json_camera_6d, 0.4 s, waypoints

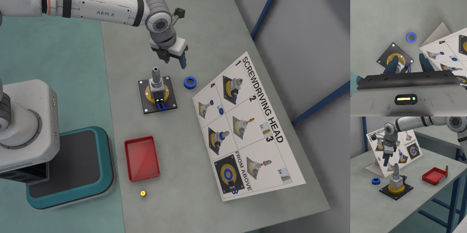R 0 -193 763, 22 32 92, 86 38 -34, 58. Camera 806, 4 -40 -92
{"arm": {"position": [0.000, -0.193, 0.763], "rotation": [0.453, -0.871, 0.190, 0.864, 0.376, -0.336], "gripper": 0.058}}

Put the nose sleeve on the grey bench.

{"arm": {"position": [-0.068, -0.190, 0.696], "rotation": [0.758, -0.647, -0.084, 0.564, 0.714, -0.416], "gripper": 0.058}}
